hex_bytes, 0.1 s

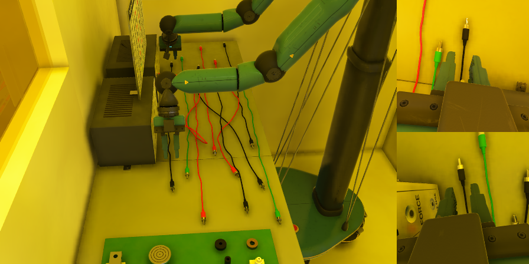R -139 819 1587, -4 87 50, 100 1 6, 24. L -100 812 906, 3 87 -50, -100 0 -6, 24. Base. Camera 895, -1 62 78, 100 2 0

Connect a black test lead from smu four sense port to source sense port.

80F7FB87481880180EBDE82780688980F8007E7BDC800800800
